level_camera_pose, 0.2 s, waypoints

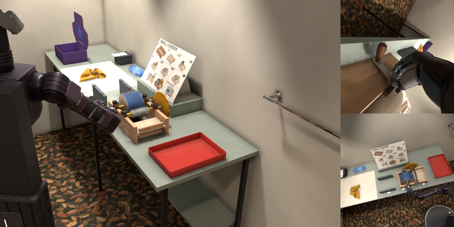R -321 865 1686, 78 33 53, -62 37 69, 14, tips 15 25 105, 20 53 105, 5 50 105, -9 36 47, -19 35 43. Base. Camera 963, 1 47 88, 100 -1 0
R420716671578533553438537569014t500500500i500500500m500500500r500500500l500500500 B500500500

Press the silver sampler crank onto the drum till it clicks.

R420716671578533553438537569000t501509498i499494498m500498499
